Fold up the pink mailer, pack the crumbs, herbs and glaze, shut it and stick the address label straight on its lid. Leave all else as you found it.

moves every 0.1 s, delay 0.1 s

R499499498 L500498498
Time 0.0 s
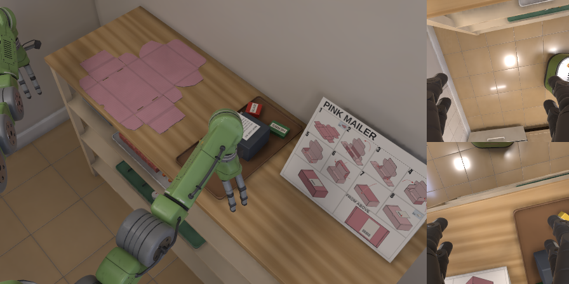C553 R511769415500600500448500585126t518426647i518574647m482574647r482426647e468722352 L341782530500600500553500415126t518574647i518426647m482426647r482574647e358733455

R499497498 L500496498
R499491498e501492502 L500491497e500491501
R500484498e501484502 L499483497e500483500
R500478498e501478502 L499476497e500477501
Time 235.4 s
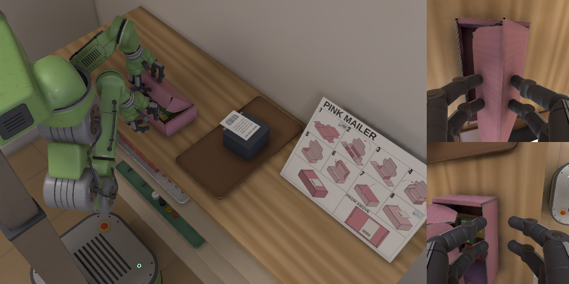C553 R449786487527593526432538437027t518478646i518521646m482521647r482479646e424764403 L450777522525596516571471564034t518523646i518473646m482474646r482522645e370751487

R523492474496500503500 L492517493511500487500
R526492477497500503500 L492517494509500490500r500497499
R527493480497501503500 L493515495506500493500t500499500i500501500m500503500r500499500
R526493482497501502500 L494513495504500496500t500499500i500499500m500499500r500499500
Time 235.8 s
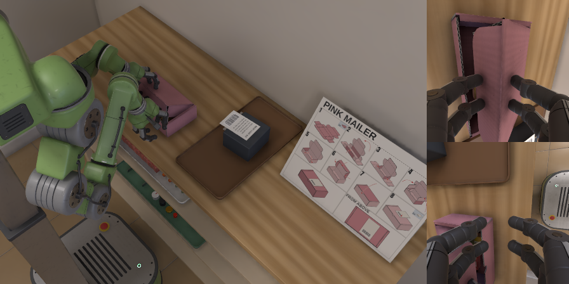C553 R459782475523595522431532435027t518479646i518521646m482521647r482479646e420761399 L447783519541586531563449558034t518523646i518473646m482475646r482522645e353760481

R519495488498500501500 L495511496498500502500t500501500m500498500r500501500
R508498495 L495508496490500511500t500499500m500501500r500499500
L495505496486500515500t500499500m500501500r500499500
R500500500 L496505496486500516500i500499500
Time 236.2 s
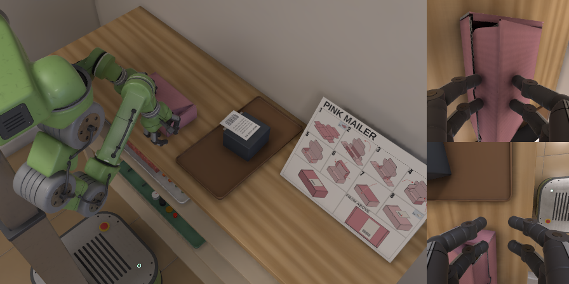C553 R466780470520596519430528435027t518479646i518521646m482521647r482479646e419758401 L444788517538588528565453559038t518525646i518471646m482473646r482524646e352760481

L496504496487500515500t500507499i500494500m500493500r500507499
L496501497487500515500t500513499i500490500m500490500r500513499
L497499498490500511500t500513500i500493501r500514500
Lt500509500i500497501r500512501
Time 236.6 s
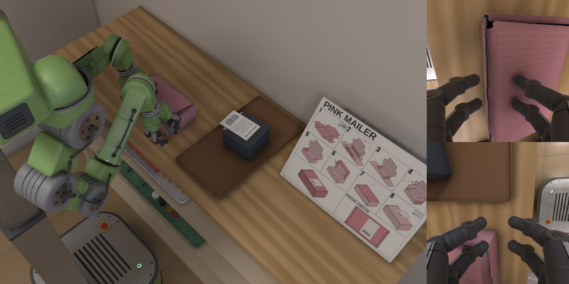C553 R467780470520596519430528435027t518479646i518521646m482521647r482479646e419758401 L442790515516598509573482566049t518532646i518467646m482469646r482530645e364754485

Lt500501500r500503501
L499499499500500500500t500498500r500498500
hold
hold
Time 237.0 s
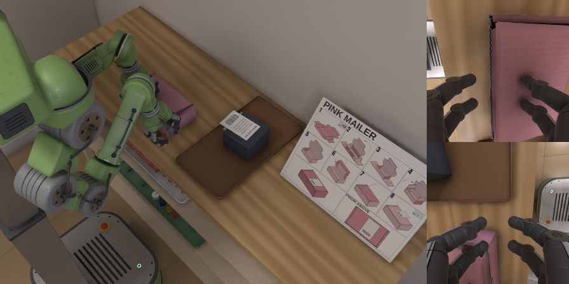C553 R467780470520596519430528435027t518479646i518521646m482521647r482479646e419758401 L442789515512599505573488567059t518538646i518464647m482464646r482539646e366753486

Lr500499501
hold
R499501500 L500501500
Lr500499500
hold
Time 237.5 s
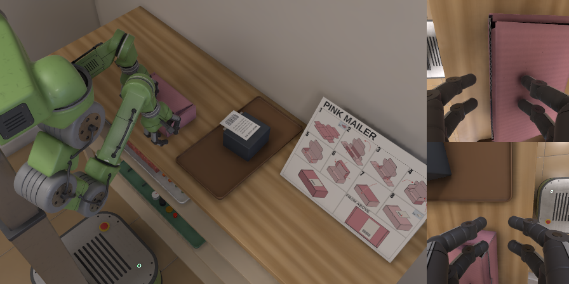C553 R466781470520596519430528435027t518479646i518521646m482521647r482479646e419758401 L442789515512599505573488567057t518537646i518464647m482464646r482537647e366753486

hold
L499504498499499506500i500499500m500499501
L498507497498499511500r500501500
L499508498497500509500
L499509499497500505500r500499500
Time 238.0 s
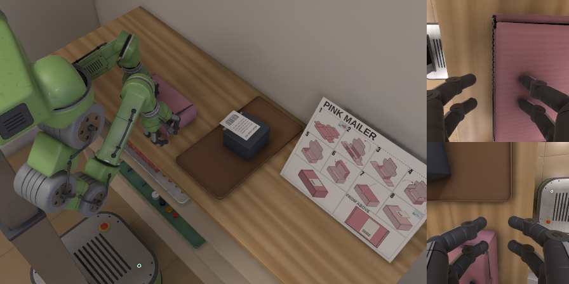C553 R466781470521596519430528435027t518479646i518521646m482521647r482479646e419758401 L442791514505600503573494568058t518537646i518463647m482463647r482538647e370751487

L498508500498500502500r500498500
R501499501500501500500 L498506499
R512500510500505497500 L498504499
R524501521500510494500 L498503499
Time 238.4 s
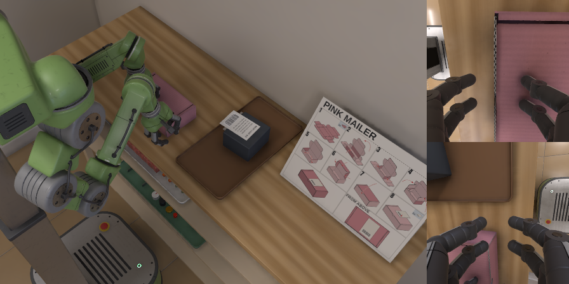C553 R467781470521596519429528435027t518479646i518521646m482521647r482479646e419758401 L442794514501600500574499568058t518537646i518463647m482463647r482538646e371751488

R534501529500514492500 L499497500r500496501
R540501534500517491500t500497500i500503500m500503500r500497500 L499489501
R540502535500518489500t500495500i500505500m500505500r500495500 L497477507r500498500
R537501532500519488500t500496500i500504500 L492470514r500501500
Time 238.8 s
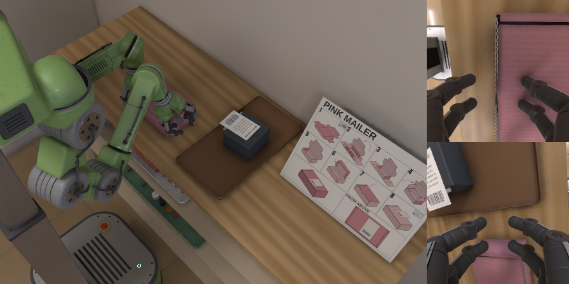C553 R481781482534593513421535450028t518478646i518522646m482522647r482478646e427761415 L441792514500600500574499568058t518537646i518463647m482463647r482536647e371750488

R528500525501524485500 L482479526
R520500519501530482500 L474491537
R516501517501533480500 L471497543
R516501517501534480500 L472499543e497499509
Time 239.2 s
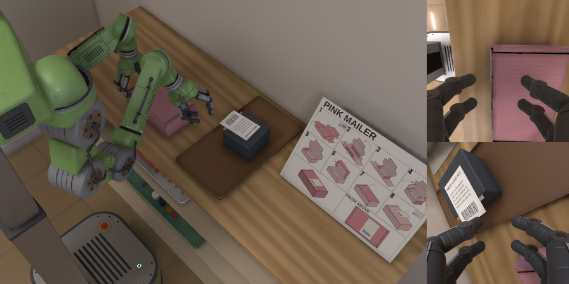C553 R495782493554584497417553480036t518474646i518526646m482526647r482474647e433761431 L434783525501600500574500568058t518537646i518463647m482463647r482537647e370744490

R517502517500533480500e505497524 L476499537e499500509
R518502517500533481500e513480548 L482499528
R518501518500534482500 L490499515
R516501515501530483500
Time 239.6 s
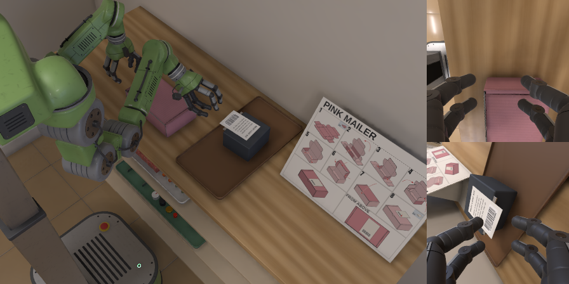C553 R502783499567568470433573514036t518474646i518526646m482526647r482474647e437756450 L425783540501600500574500568058t518537646i518463647m482463647r482537647e368743493

R510500508501518489500 L499500499
R503498501501506496500
hold
hold
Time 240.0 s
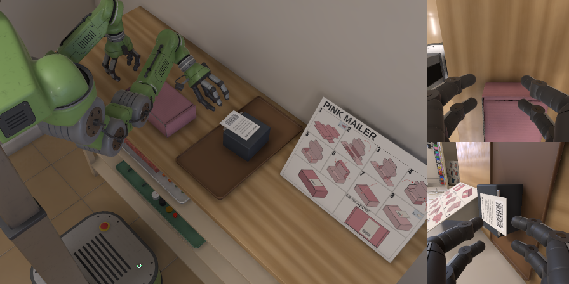C553 R508783505564554445459584535036t518474646i518526646m482526647r482474647e443747465 L423783543500600500574500568058t518537646i518463647m482463647r482537647e368743493

hold
hold
L501500500
L501500499
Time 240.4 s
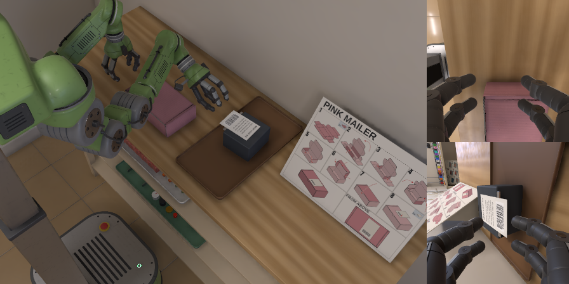C553 R507782504564554446458584535036t518474646i518526646m482526647r482474647e443748465 L423783543500600500574500568058t518537646i518463647m482463647r482537647e368743493

hold
hold
hold
hold
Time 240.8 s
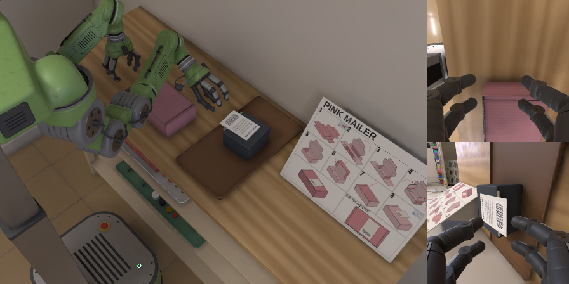C553 R508783504564554446458584535036t518474646i518526646m482526647r482474647e443748465 L423783543500600500574500568058t518537646i518463647m482463647r482537647e368743493

R504507493
R509515487
R513517484
R514516484
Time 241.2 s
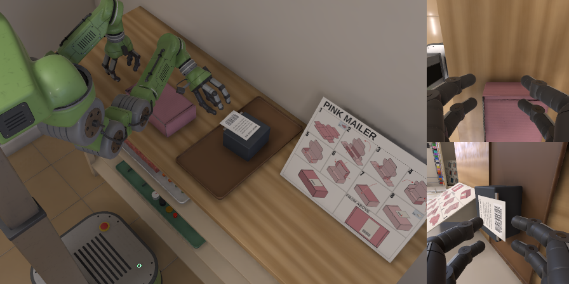C553 R509786502564554446458584535036t518474646i518526646m482526647r482474647e443750463 L423783543500600500574500568058t518537646i518463647m482463647r482537647e368743493

R512513487
R509509490
R505505494
hold
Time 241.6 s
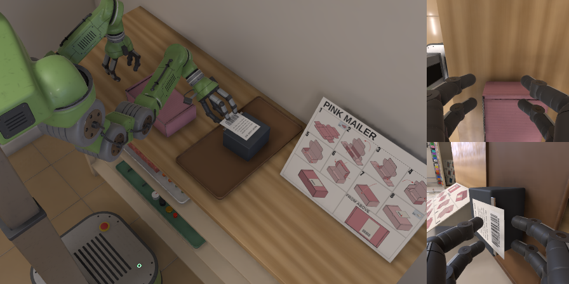C553 R515792496564554446458584535036t518474646i518526646m482526647r482474647e445753459 L423783543500600500574500568058t518537646i518463647m482463647r482537647e368743493

hold
Rt500502500i500497500m500497500r500503500
R499499499t500505500i500495500m500495500r500505500
Rm500495500
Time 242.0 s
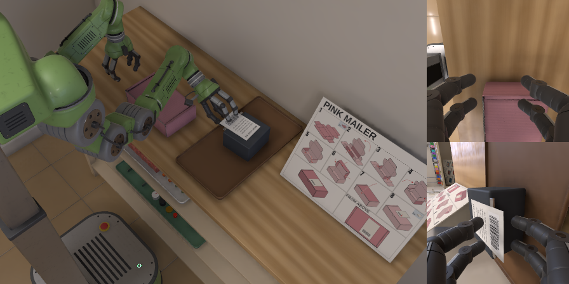C553 R515792496564554446458584535035t518474646i518526646m482526647r482474647e445754459 L423783543500600500574500568058t518537646i518463647m482463647r482537647e368743493

Rt500504500i500495500m500495500r500505500
Rt500504500i500495500m500495500r500505500
Rt500504500i500495500m500495500r500505500
Rt500504500i500495500m500495500r500505500
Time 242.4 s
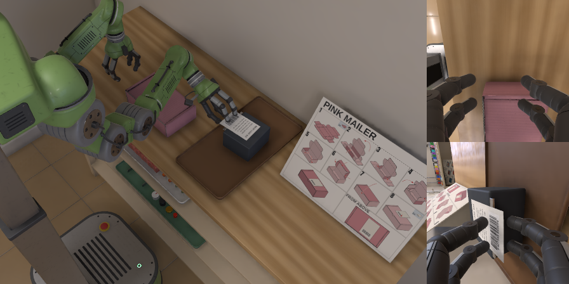C553 R515792496564554446458584535022t518481646i518519646m482519647r482481647e445754459 L423783543500600500574500568058t518537646i518463647m482463647r482537647e368743493

Rt500504500i500495500m500495500r500505500
Rt500504500i500495500m500495500r500505500
Rt500504500i500495500m500495500r500505500
Rt500504500i500495500m500495500r500505500
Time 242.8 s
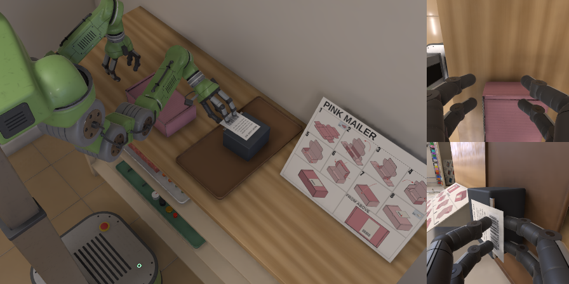C553 R515792496564554446458584535011t518486646i518513647m482513647r482487647e445754459 L423783543500600500574500568058t518537646i518463647m482463647r482537647e368743493

Rt500504500i500495500m500495500r500505500
Rt500504500i500495500m500495500r500505500
Rt500504500i500495500m500495500r500505500
Rt500504500r500501500
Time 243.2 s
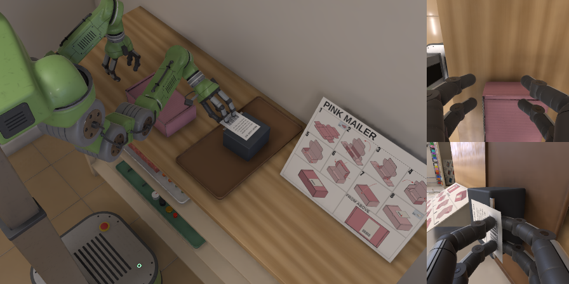C553 R515792496564554446458584535001t518491647i518508647m482508647r482491647e445754459 L423783543500600500574500568058t518537646i518463647m482463647r482537647e368743493

Rt500502498i500495497m500495497r500506497
Rt500505497i500490495m500490495r500511494
Rt500508496i500487493m500487493r500516492
Rr500515493
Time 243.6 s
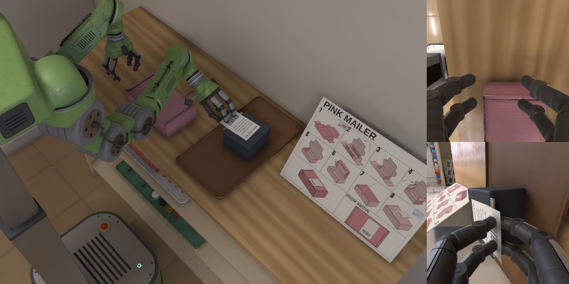C553 R515792496564554446458584535000t518492646i518506646m482506646r482492647e445754459 L423783543500600500574500568058t518537646i518463647m482463647r482537647e368743493

Rm500489495 L502499499t500498501i500503500m500503500r500497500
R500497498i500489495r500514494 L514496501t500495501i500505500m500505500r500495500
R501493497 L528493502t500495500i500505500m500505500r500495500
R503490496 L539491503t500495500i500505500m500506500r500495500
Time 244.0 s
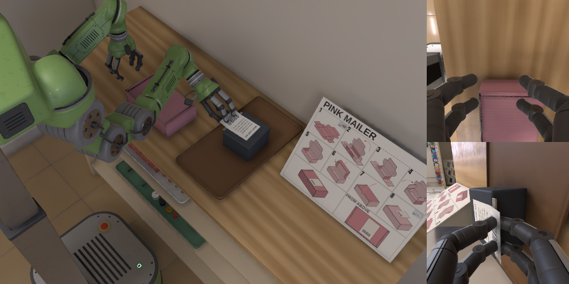C553 R515791496564554446458584535000t518493646i518505646m482505646r482493646e445754459 L427782543500600500574500568052t518534647i518466647m482466647r482534647e370743494

R504488496 L543491504500501500500t500494500i500505500m500506500r500495500
R505485495 L539491503t500495500i500505500m500506500r500494500
R506482494e502498500 L530492502t500495500i500505500m500506500r500494500e523489511
R507479493e503498498 L516495501t500494500i500505500m500506500r500494500
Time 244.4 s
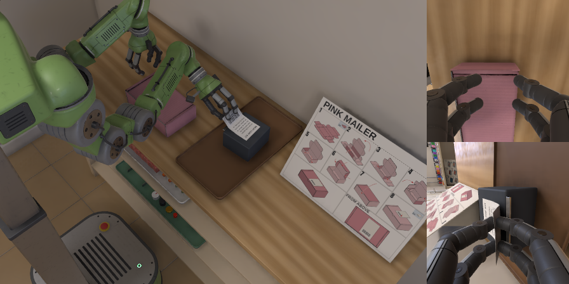C553 R517786495564555446458584535000t518492646i518504645m482505646r482493646e445753458 L445779545499600500574501567040t518527647i518472647m482473647r482528647e384739502

R506477493e503496499 L505497499i500505500m500506500r500494500
R506476493e503493499 Lt500495500i500505500m500506500r500494500e501502500
R503476493500498499500 Lt500495500i500505500m500506500r500494500
R486487497499486499500 Lt500495500i500505500m500506500r500494500
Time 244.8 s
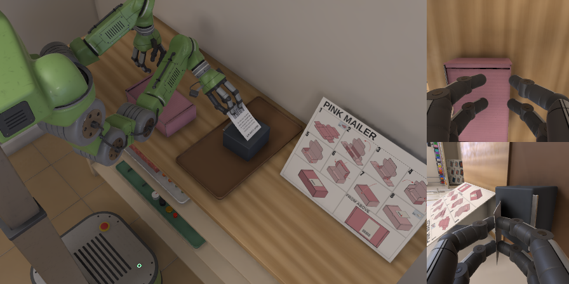C553 R520776492565555447458584535000t518492646i518504645m482505646r482493646e446752456 L448778545500600500574500567027t518521647i518477647m482480647r482521647e387737503

R467497502498474499500 Lt500495500i500505500m500506500r500494500
R456500503497469498500 Lt500495500i500506500m500506500r500494500
R455500503498468497500 Lt500495500i500506500m500506500r500494500
R456501505499467497500 Lt500495500i500506500m500506500r500494500
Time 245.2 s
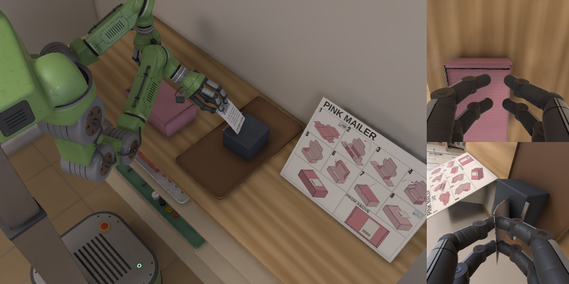C553 R507774493581552473450585515000t518492646i518504645m482505646r482493646e435760442 L447778546500600500574500567015t518514647i518484647m482487647r482514647e387737503

R457502507499468497500t500508496i500491496m500491496r500513493 Lt500495500i500506500m500506500r500494500
R455502513500471497500 Lt500495500i500506500m500507500r500494500
R453502518501473496500 Lt500495500i500506500r500495500
R451502521502474496500 Lt500495500i500506500m500503499r500496499
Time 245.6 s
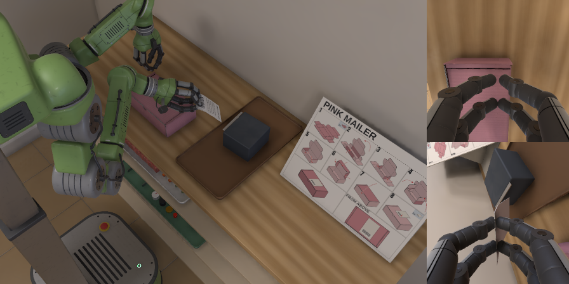C553 R487774499587548513453588491000t518493646i518504645m482505646r482493646e426767420 L447778545500600500574500567001t518508647i518491647m482493648r482507647e387737503

R451502521502475496500 Lt500496498i500506497m500508496r500492496
R451502521502475496500 Lt500489494i500517491m500518490r500481490
R453502521503475496500 L499499499t500494497i500509495m500511495r500489495
R460502518504479496500 Lt500496499i500505498m500507497r500493497
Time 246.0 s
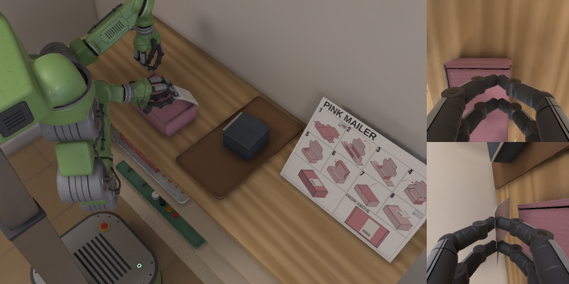C553 R466775509578542546464591478000t518493646i518504645m482505646r482493646e425768407 L447778545500600500574500567000t518505646i518494646m482495647r482506647e387737503

R468502514503483497500 Lt500497498m500506497r500494497
R481501508502490499500 Lt500497498i500505498m500506497
R494500503501496500500 Li500505498m500506497r500494497
R499500500 Lt500497499
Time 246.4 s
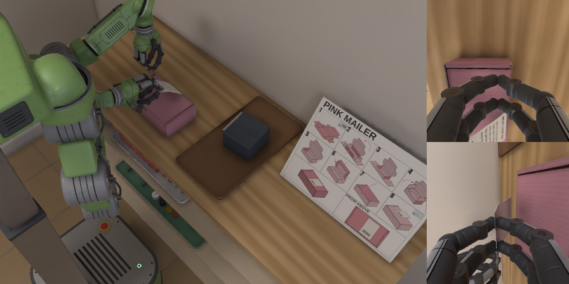C553 R455775514569537562472593475000t518493646i518504645m482505646r482493646e427769402 L447778545500600500574500567000t518506646i518493646m482494647r482506647e387737503

hold
Lm500505498
hold
L499499499m500505497
L498499499i500504498r500495497
Lr500495498
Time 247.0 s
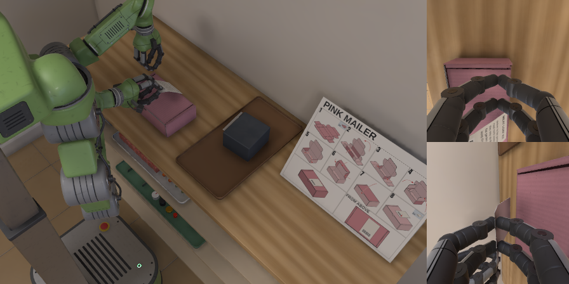C553 R455775514568537563472593475000t518493646i518504645m482505646r482493646e427769402 L447778545500600500574500567000t518506646i518493647m482494647r482506647e387737503

Lm500505498
hold
Lr500495498
R500504499 L505500495
R501511499501500501500 L514501488499500501500t500498498
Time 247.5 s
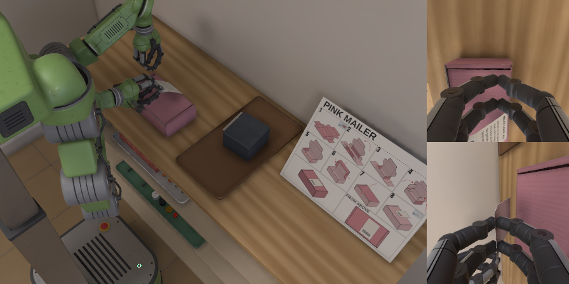C553 R455775514568537563472593475000t518493646i518504645m482505646r482493646e427769402 L447778545500600500574500567000t518506646i518493646m482494646r482506646e386737503

R500515497 L523503481498500502500r500496498
R497517495i500492496r500514493 L530505475498500503500m500504498
R495516494 L532507473498500503500
R495514494 L529509472498500502500t500497499
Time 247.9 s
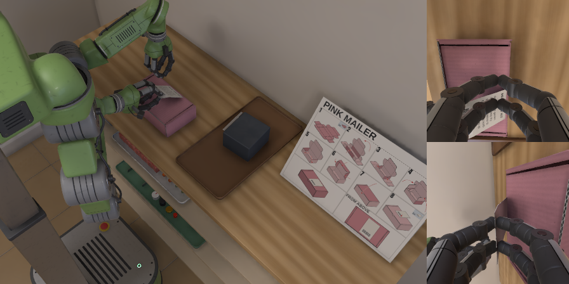C553 R454782513568538563471593476000t518493646i518505645m482505646r482493646e427769400 L458780537496600497574505567000t518506646i518493646m482494646r482506646e394736503

R495509496 L522512475
R496504498 L514513479
L507510486
L501505494
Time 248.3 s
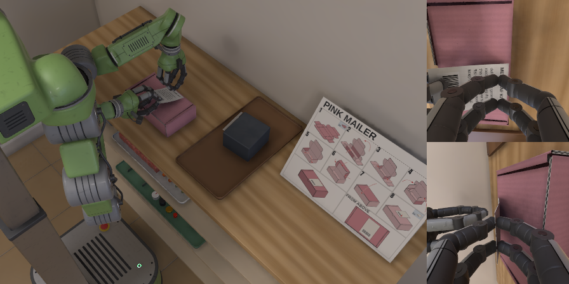C553 R453786512568537563471593476000t518493646i518505645m482505646r482494646e428769398 L467785527494600496574507567000t518506646i518493646m482493646r482506646e401738501

hold
L499500500
hold
R499499498 L499500499
R498499497 L498503499t500498499
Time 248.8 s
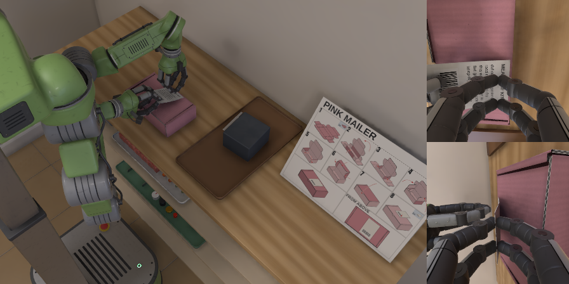C553 R453786512568538563471593476000t518493646i518505645m482505646r482494646e428769398 L468786526495600496574507567000t518506646i518493646m482493646r482506646e401739500

R497500497 L498506499
R497500498 L498509499i500503499r500497498
R498501499 L499510499
R498502499 L499510500
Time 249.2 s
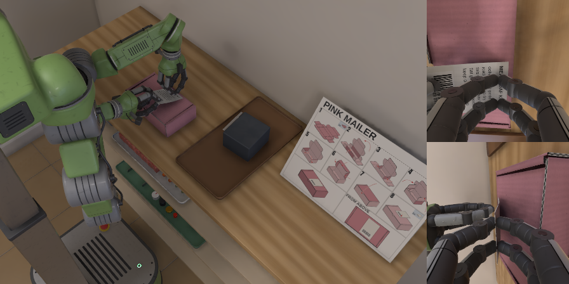C553 R452786511568537563472593476000t518493646i518505645m482505646r482494646e428769397 L468789526495600496574507567000t518506646i518493646m482494646r482506646e401741500

R499502499 L499508500
L499507499m500503498
R499500500 L499505499500500500500
Lt500493497i500510495m500510495r500490495
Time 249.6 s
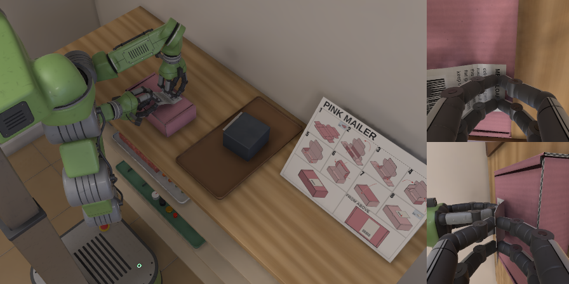C553 R452787511568538563471593476000t518493646i518505645m482505646r482494646e428769397 L468793526495600496574507567000t518506646i518493646m482494646r482506646e400743500

Lt500484492i500524487m500524487r500476487
Lt500475485i500535476m500535476r500465476
Rt500509496i500492498m500492497 Li500535476m500535476r500465476
Rt500504498i500496499m500496499r500507497 Lm500535476
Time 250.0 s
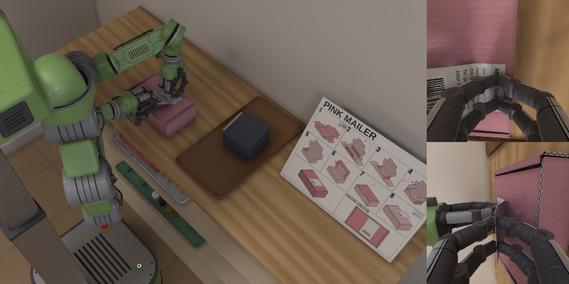C553 R452787511568538563471593476000t518493646i518505645m482505646r482494646e428769397 L468793526495600496574507567000t518504645i518494646m482495645r482505645e400743500

Rt500499500i500499500m500499500r500500501 L498503499
R499498499i500501499m500501500r500499500 Lm500536476r500465477
R499497499t500499500m500502500r500498500
R499497500t500498499i500502499m500502499r500498499 Lt500477486r500465476
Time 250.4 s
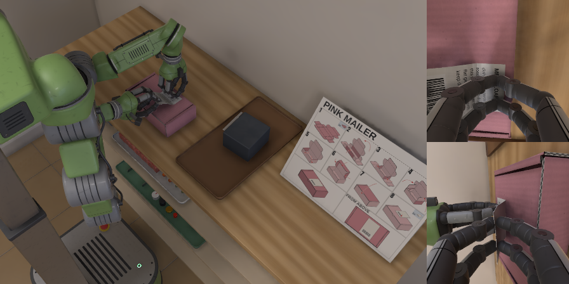C553 R452786511568537563471593476000t518491646i518506646m482506646r482492647e428769397 L468793526495600496574506567000t518503645i518494646m482495645r482504645e400743500

R499497500t500497500i500502500m500502499r500497500 Lt500476486r500464476
R499497499t500491500i500510500m500510499r500491500 Lm500537475
R497497498t500492501i500511501m500512499r500491500
R494497494m500511500 Li500536476
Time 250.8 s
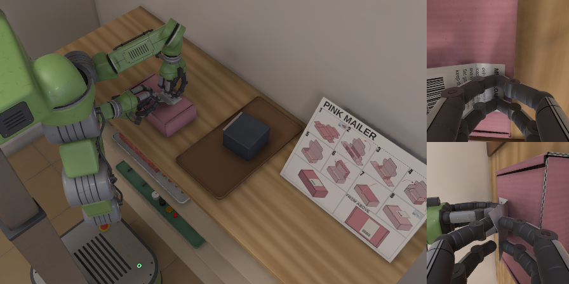C553 R452785511568538563471593476007t518487646i518510645m482512646r482489647e428769397 L468793526495600496574506567000t518503645i518494646m482495646r482504645e400743500

R489498489m500506499r500496500
R484498485
R481497483m500497498 Li500536475
R481497482m500495498
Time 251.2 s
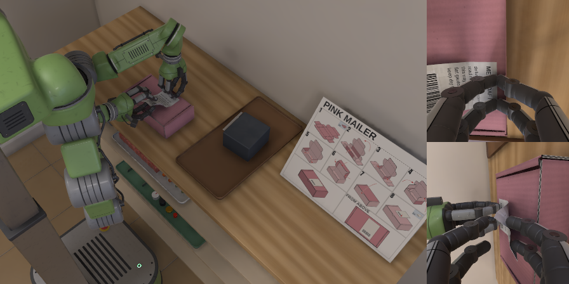C553 R449785507568537563472593476021t518482646i518518646m482526647r482482646e430769395 L468793526495600495574507567000t518503645i518494646m482495646r482504646e400743500

R483499483m500496499
R487500487m500496500
hold
Rm500497500
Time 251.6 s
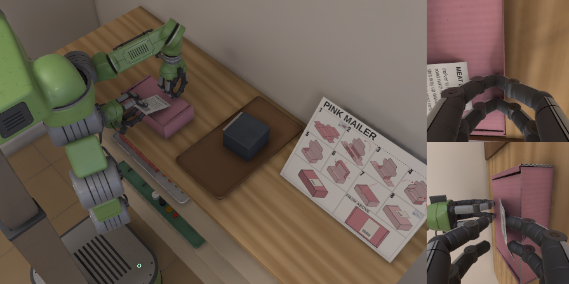C553 R441784500568537563472593476021t518481647i518518646m482521645r482481646e434768393 L468793526495600496574507567000t518503645i518494646m482495646r482504646e400743500

Rm500498500
Rm500498501
Rm500499501
hold
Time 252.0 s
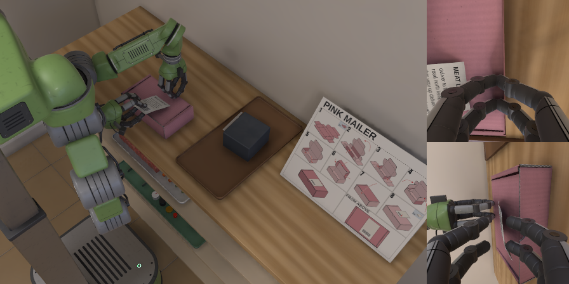C553 R441784500568537563471593476021t518481647i518518646m482518646r482481646e434768393 L468793526495600496574507567000t518503645i518494646m482495646r482504646e400743500

hold
Rt500505500i500496500r500505500 L498500499t500481489i500531481m500532480r500470481
Rm500501500 L498496500t500484491i500526485m500528484r500474485
R499499499t500505500i500496500r500505500 L496488502t500486493i500523488m500524487r500477488
